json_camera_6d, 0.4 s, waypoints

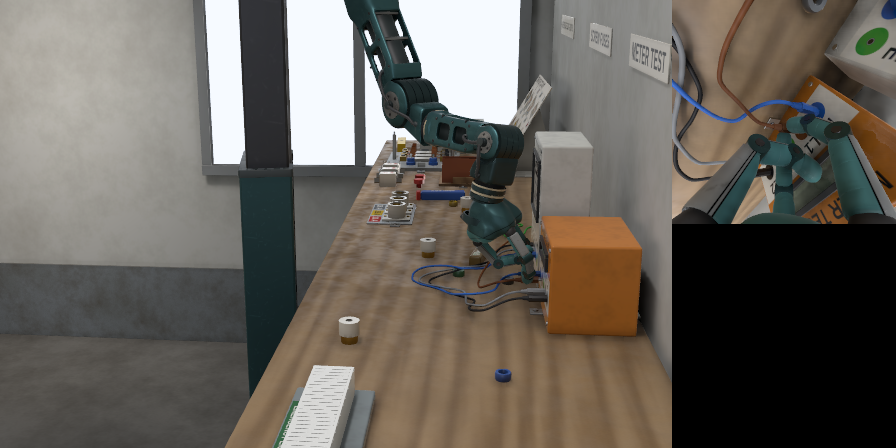R 329 93 1567, 48 86 16, 86 -44 -25, 19, tips 0 29 105, 11 6 149, -10 6 149. Base. Camera 1398, -2 -97 -25
{"arm": {"position": [0.329, 0.093, 1.567], "rotation": [0.140, -0.258, 0.956, 0.864, -0.440, -0.246], "gripper": 0.019, "thumb": [0.000, 0.029, 0.105], "index": [0.011, 0.006, 0.149], "middle": [-0.010, 0.006, 0.149]}, "base": [0.000, 0.000, 0.000]}

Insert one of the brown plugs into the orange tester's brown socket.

{"arm": {"position": [0.332, 0.093, 1.565], "rotation": [0.141, -0.256, 0.956, 0.863, -0.442, -0.246], "gripper": 0.035, "thumb": [0.000, 0.029, 0.104], "index": [0.022, 0.013, 0.146], "middle": [-0.021, 0.012, 0.147]}, "base": [0.000, 0.000, 0.000]}
